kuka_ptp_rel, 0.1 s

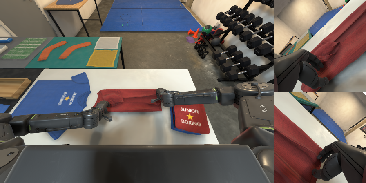R joints 71 46 -113 117 12 -66 101, 463 -152 31, 8 0 -100, 100 0 8, 27, tips 13 20 104, 18 59 105, 3 59 105, -11 59 102, -23 61 92. L joints 44 65 -96 135 -5 -70 95, 363 199 38, 10 0 -99, -99 0 -10, 26, tips 12 -20 105, 18 -59 105, 3 -59 105, -11 -59 102, -23 -61 92. Torso joints 765. Base. Head 0 57. Camera 123 0 622, 55 0 -84, 0 -100 0

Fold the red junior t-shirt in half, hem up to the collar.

R: PTP_REL {A1 0.94, A2 0.42, A3 0.38, A4 0.91, A5 1.74, A6 -0.40, A7 -0.90}
R: GRIP(31.3)
R: SET_ring({ring_x 0.0, ring_y 1.0, ring_z 0.0})
L: PTP_REL {A1 0.83, A2 0.24, A3 0.50, A4 0.65, A5 2.36, A6 -0.39, A7 -0.99}
L: GRIP(30.8)
L: SET_middle({middle_x 0.0, middle_y -1.4, middle_z 0.0})
